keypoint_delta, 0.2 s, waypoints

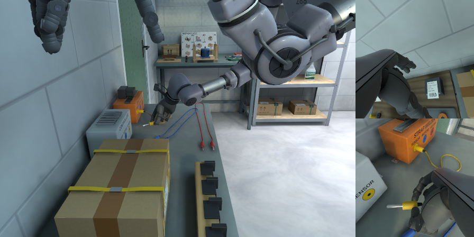R -116 449 973, -43 83 -35, -21 28 94, 2, tips 13 34 108, 22 56 109, 5 46 62, -12 43 55, -28 41 50. L -81 24 301, 0 100 0, 93 0 38, 96, tips 15 12 123, 26 -105 124, 5 -106 125, -16 -106 122, -40 -102 103. Base. Camera 498, -1 40 92, 100 2 0

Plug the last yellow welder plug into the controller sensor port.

R502499466483505534495503526t503509496i499491495m500500500r500499500l500500500 L500500500 B500500501
